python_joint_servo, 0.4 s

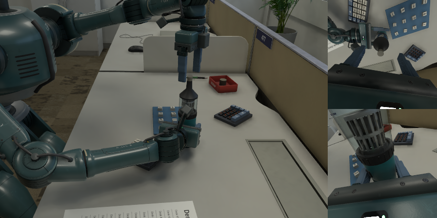R joints 56 18 -62 63 -51 47 -80, 571 67 55, 9 97 -21, 100 -10 0, 53. L joints 106 6 -85 50 -83 105 -149, 566 50 234, 1 0 -100, 25 97 0, 85. Torso joints 250. Base. Camera 694 -758 528, -21 87 -45, 97 25 2
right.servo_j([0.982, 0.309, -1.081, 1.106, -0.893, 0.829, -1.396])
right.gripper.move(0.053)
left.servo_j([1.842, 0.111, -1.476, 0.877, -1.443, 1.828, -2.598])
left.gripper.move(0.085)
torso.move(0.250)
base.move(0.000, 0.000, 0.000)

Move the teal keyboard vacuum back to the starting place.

right.servo_j([0.990, 0.318, -1.085, 1.119, -0.898, 0.825, -1.381])
right.gripper.move(0.043)
left.servo_j([1.929, 0.326, -1.524, 1.098, -1.339, 1.857, -2.579])
